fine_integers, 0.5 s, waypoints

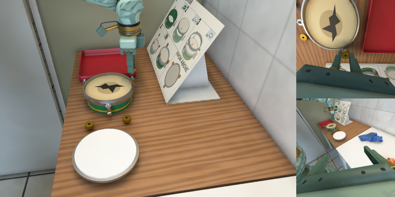R 361 -187 276, 35 81 -47, 94 -34 11, 110. L 501 547 100, 1 2 -100, 2 100 2, 24. Base. Camera 570 -142 504, -1 79 -62, 100 2 0
36094,-18663,27592,-18571,-14010,-12112,11000,50096,54726,9953,336,31339,247,2423,0,0,0

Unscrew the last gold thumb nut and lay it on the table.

36070,-18658,27598,-18570,-14011,-12117,11000,50055,54748,10974,355,31348,234,1525,1,-3,-1
